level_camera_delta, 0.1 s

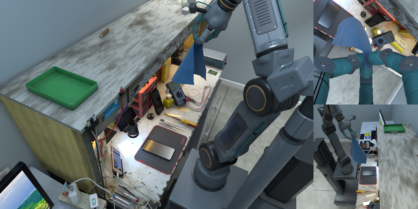R 162 334 690, -31 90 31, 36 -19 91, 0, tips 0 -6 143, 10 6 143, -3 2 142. Camera 1689, 3 68 73, 100 -4 0

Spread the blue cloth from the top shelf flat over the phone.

R480545461486514489531t500525481i470482473m528483472
